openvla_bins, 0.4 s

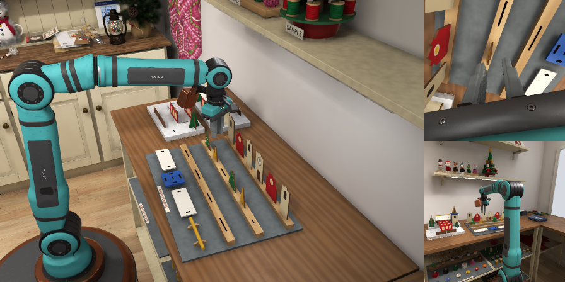R 18 -30 1397, 1 84 55, -63 43 -64, 23. Base. Camera 893, -2 -84 -54

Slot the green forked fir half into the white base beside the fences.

148 165 86 129 176 158 53 128 128 128
